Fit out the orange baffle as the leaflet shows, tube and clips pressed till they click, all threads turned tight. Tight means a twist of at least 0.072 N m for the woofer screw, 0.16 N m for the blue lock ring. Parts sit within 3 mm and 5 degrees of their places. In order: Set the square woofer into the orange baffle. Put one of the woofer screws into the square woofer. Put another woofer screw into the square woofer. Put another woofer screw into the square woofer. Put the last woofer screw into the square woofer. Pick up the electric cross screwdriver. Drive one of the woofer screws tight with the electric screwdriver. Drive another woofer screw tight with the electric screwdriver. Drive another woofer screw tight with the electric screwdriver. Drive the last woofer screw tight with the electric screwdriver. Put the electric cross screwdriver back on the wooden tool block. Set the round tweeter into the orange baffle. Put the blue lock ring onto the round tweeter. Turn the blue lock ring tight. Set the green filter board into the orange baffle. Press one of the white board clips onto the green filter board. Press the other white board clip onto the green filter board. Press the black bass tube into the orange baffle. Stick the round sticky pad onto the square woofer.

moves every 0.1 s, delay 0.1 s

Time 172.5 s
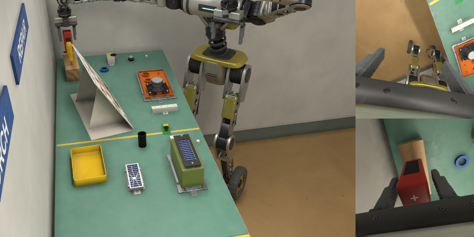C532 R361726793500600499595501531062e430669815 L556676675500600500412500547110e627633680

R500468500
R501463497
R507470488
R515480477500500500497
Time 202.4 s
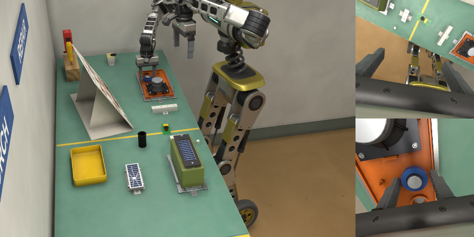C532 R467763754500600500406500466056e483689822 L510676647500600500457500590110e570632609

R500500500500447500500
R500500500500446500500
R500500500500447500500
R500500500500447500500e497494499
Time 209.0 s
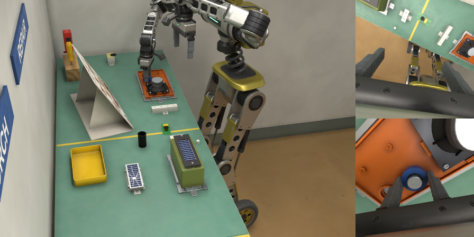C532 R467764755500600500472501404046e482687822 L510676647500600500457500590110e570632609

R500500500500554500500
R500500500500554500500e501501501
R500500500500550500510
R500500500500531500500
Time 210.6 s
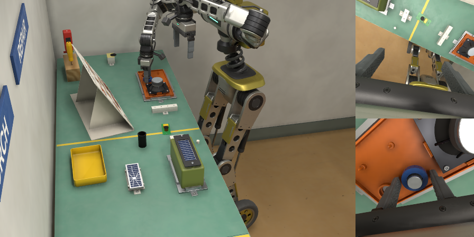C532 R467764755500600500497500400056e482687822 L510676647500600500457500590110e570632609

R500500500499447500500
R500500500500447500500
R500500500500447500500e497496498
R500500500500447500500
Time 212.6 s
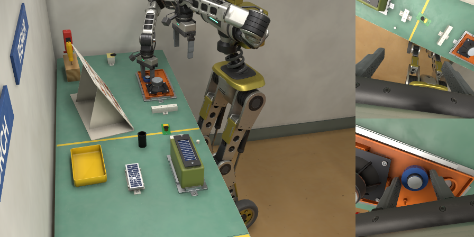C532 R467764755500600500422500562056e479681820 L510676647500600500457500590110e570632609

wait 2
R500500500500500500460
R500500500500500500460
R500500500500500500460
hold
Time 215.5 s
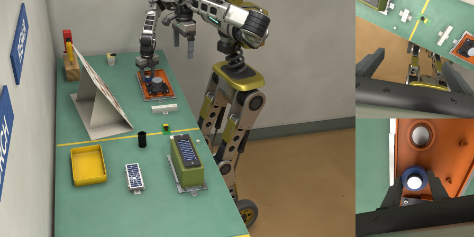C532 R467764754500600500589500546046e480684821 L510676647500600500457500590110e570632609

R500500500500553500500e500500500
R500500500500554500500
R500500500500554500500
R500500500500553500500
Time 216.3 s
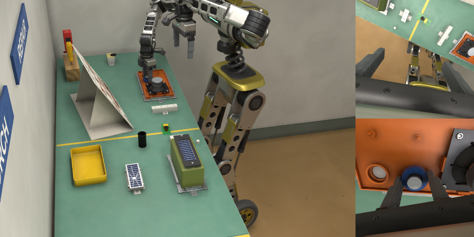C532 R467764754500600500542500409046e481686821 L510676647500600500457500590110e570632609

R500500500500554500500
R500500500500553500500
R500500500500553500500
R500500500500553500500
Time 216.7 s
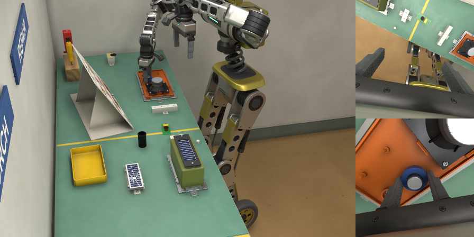C532 R467764755500600500462500407046e482688822 L510676647500600500457500590110e570632609

R500500500500553500500e501502500
R500500500500554500500
R500500500500550500510
R500500500500531500500
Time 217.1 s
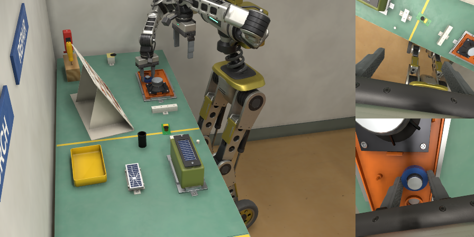C532 R467764755500600500407500463046e483689822 L510676647500600500457500590110e570632609

hold
hold
R500500500500496500500
R500500500500478500500
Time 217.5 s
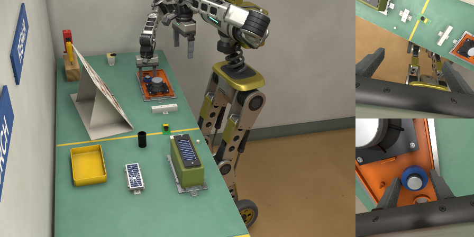C532 R467764755500600500402500480056e483690822 L510676647500600500457500590110e570632609

R500500500500459500500
R500500500500450500500e497495499
R500500500500449500500
R500500500500449500500
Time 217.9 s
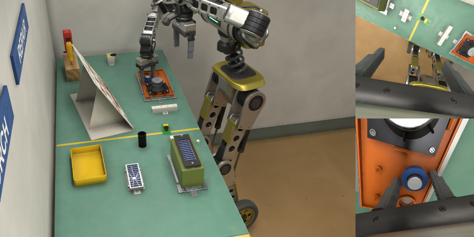C532 R467764754500600500431500427056e483689822 L510676647500600500457500590110e570632609

R500500500500448500500
R500499500500448501500
R500500500500448500500
R500500500500449500500e497494499
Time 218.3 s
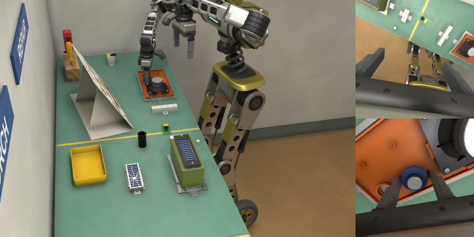C532 R467764755500600500513500401056e482687822 L510676647500600500457500590110e570632609

R500500500500449500500
R500500500500448500500
R500500500500448500500
R500500500500449500500
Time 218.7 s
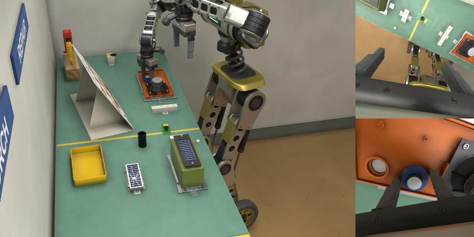C532 R467764754500600500573500432056e481686821 L510676647500600500457500590110e570632609

R500500500500449500500
R500500500500449500500
R500500500500448500500
R500500500500448500500e497493499
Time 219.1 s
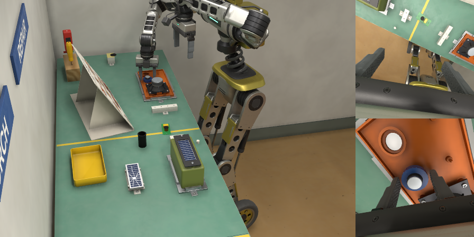C532 R467764755500600500600500503056e481685821 L510676647500600500457500590110e570632609

R500500500500449500500
R500500500500449499500
R500500500500448499500
R500500500500448500500
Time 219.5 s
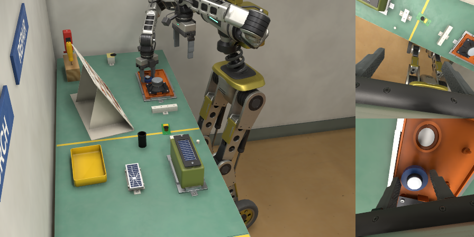C532 R467764755500600500568500573056e480683821 L510676647500600500457500590110e570632609

R500500500500452500500
R500500500500471500500
R500500500500490500500
hold
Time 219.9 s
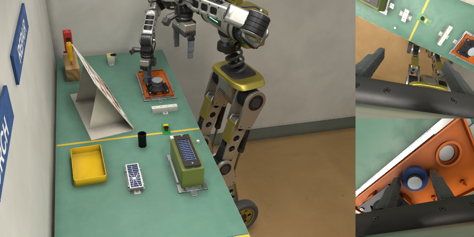C532 R467764754500600500519500598056e479682820 L510676647500600500457500590110e570632609

R500500500500500500460
R500500500500500500460
R500500500500500500460
R500500500500500500490
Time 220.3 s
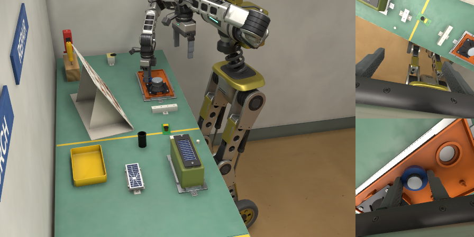C532 R467764754500600500519500598047e479682820 L510676647500600500457500590110e570632609

R500500500500500500490
R500500500500500500490
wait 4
R500500500500522500500
R500500500500543500500
R500500500500549500500
R500500500500549500500e500500500
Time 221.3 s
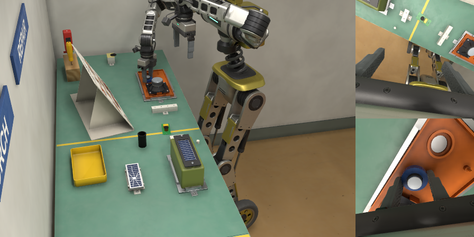C532 R467764754500600500557500582047e480683821 L510676647500600500457500590110e570632609

R500500500500550500500
R500500500500550500500
R500500500500550500500
R500500500500550500500
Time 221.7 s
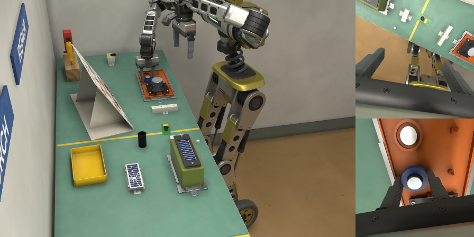C532 R467764754500600500598500521047e480684821 L510676647500600500457500590110e570632609

R500500500500550500500
R500500500500550500500
R500500500500550500500e500500500
R500500500500550500500
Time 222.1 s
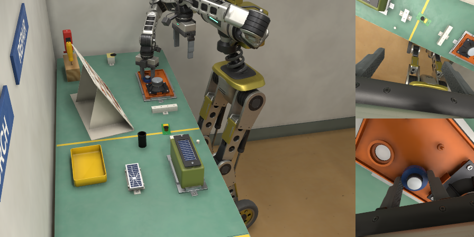C532 R467764754500600500585500448047e481686821 L510676647500600500457500590110e570632609

R500500500500550500500
R500500500500549500500
R500500500500544500500
R500500500500538500500
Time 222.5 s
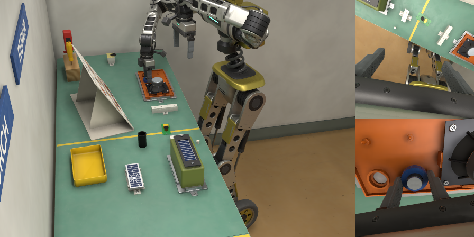C532 R467764754500600500528500404047e481686822 L510676647500600500457500590110e570632609

R500499500500536500500
R500499500500536500500
R500500500500537500490
R500500500500535500490e499498500
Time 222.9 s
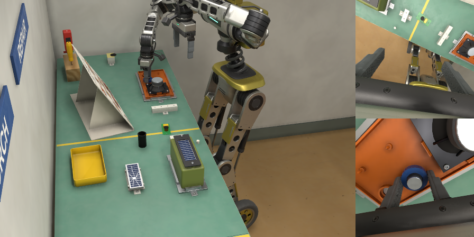C532 R467764755500600500475500403047e482688822 L510676647500600500457500590110e570632609

R500500500500523500490
hold
hold
hold
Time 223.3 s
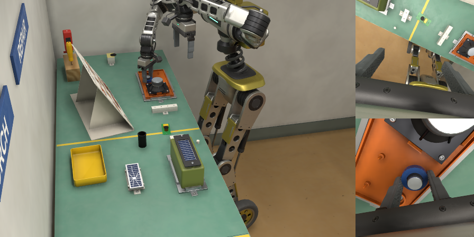C532 R467764755500600500452500412047e482687822 L510676647500600500457500590110e570632609

hold
R500500500500501500510
hold
hold
hold
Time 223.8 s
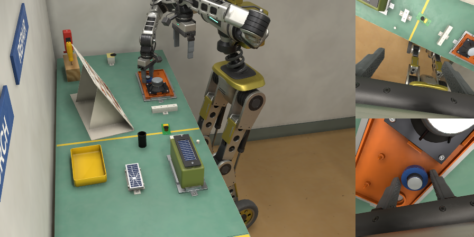C532 R467764755500600500451500413057e482687822 L510676647500600500457500590110e570632609

R500494500
R500484500
R500476493500495500500
R501471481500484500500
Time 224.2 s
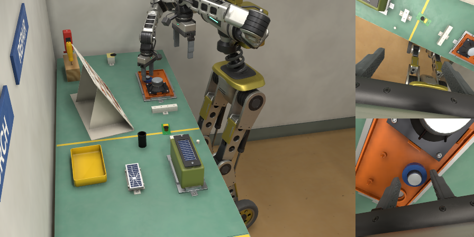C532 R467760754500600500452500412057e482686822 L510676647500600500457500590110e570632609

R501473466500474500497
R501480453500469499500
R502486444500466499500
R504491441500466500500
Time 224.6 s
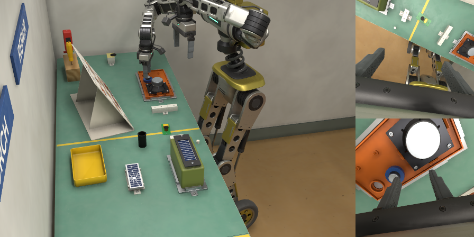C532 R468749737500600500490500400054e475688812 L510676647500600500457500590110e570632609

R506495441500466501500
R508497442500466501500
R510498442500466500496
R512499442499466500500
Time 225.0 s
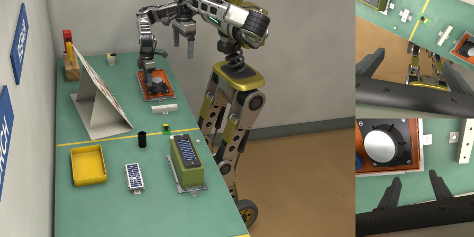C532 R471747712500600501542501409052e465691786 L510676647500600500457500590110e570632609

R514500442499466500500
R516501443499466500500
R518502444499466500497
R520505445499466500500
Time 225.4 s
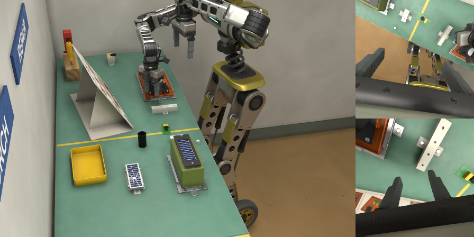C532 R477747686500600500582500442047e465691760 L510676647500600500457500590110e570632609

R522507445499466500500
R523509446499466501500
R522512450499469501497
R520518456499474500500
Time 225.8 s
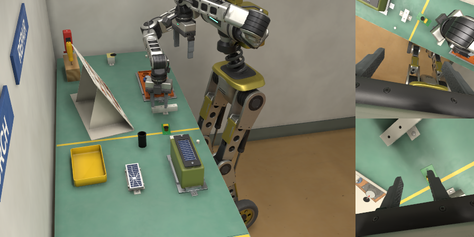C532 R487750662500600501600500490044e474690736 L510676647500600500457500590110e570632609

R516521467499483500500
R509521480499493500500
R503515491
R501507498
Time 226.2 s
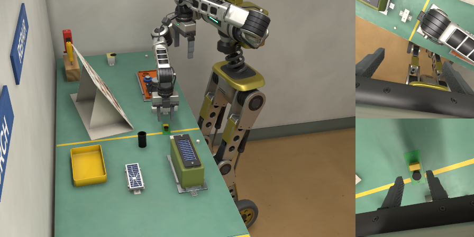C532 R492759650500600500599500512044e487692721 L510676647500600500457500590110e570632609

R500502500
hold
hold
R500508505
R500516509
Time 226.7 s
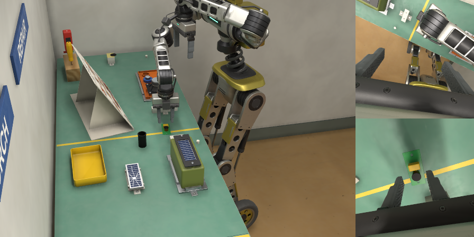C532 R493760649500600500599500511044e488692721 L510676647500600500457500590110e570632609

R500520508
R501519504500499500500
R500512501
hold
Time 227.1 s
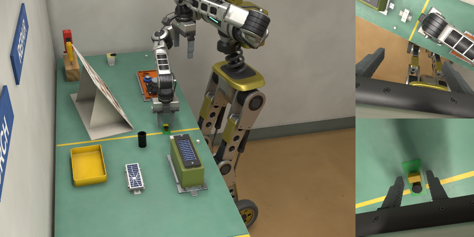C532 R493767652500600500599500512044e488696723 L510676647500600500457500590110e570632609

R500500500
R500499500500500500460
R500500500500500500460
R500500500500500500468
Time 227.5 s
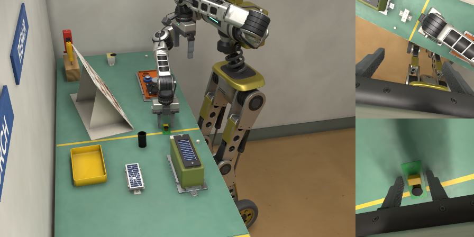C532 R493768652500600500599500512032e488697723 L510676647500600500457500590110e570632609

hold
hold
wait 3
R500490502
R499480506 L500502499500501500495
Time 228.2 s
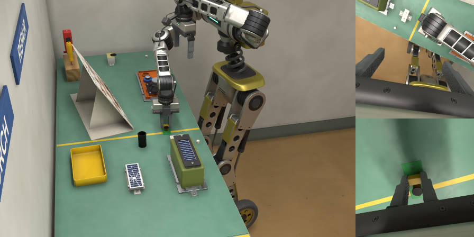C532 R493768653500600500599500512023e488697723 L510676647500600500457500590110e570632609

R498474519500499500500 L502510497500504500500
R496472533 L505522494500508500485
R495475545500499500500 L508536490500513500500
R495479552501499500500 L511547486500518500487
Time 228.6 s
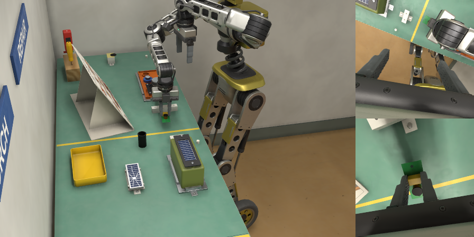C532 R491756663499600499599501513023e479693731 L512683645500600500465500594093e572635607

R495483555501498499500 L513554483500521500500e517529487
R495486556 L513557482500521500487e518528489
R494487557501499500500 L513557483500521500500e517528491
R494489557501499500500 L513557483500522500488e517527493
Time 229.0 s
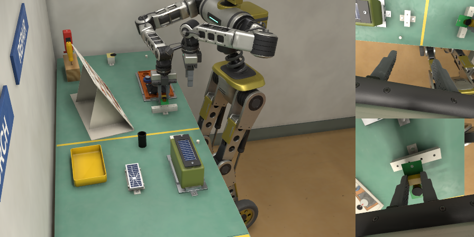C532 R489749687499600499599501515023e467689753 L517707638500600500495500600067e578648601

R494490557501498499500 L513557482500522500500e516525495
R494491557 L513557483499522500487e514522496
R494492557501499500500 L513557483499522501500e511521498
R494493557501499500500 L512557483500521501489e508521499
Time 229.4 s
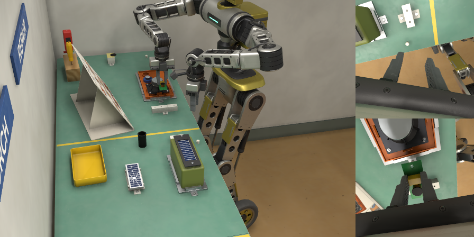C532 R487745712500600499598501517023e463686777 L523733630500600500529500596043e585659599

R494495558501498500500 L512555484500519500500
R494497558 L511550486500516500500
R495499558501499499500 L507538490500509501500
R495502558501499499500 L504526494
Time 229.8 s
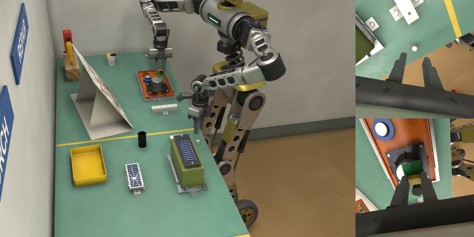C532 R484742737499600499598501519023e469681804 L528756624500600501553499585032e587667598

R494507557500498500500 L502513498499500500500
R494512554
R495521546501499500500 L500500500
R497528536
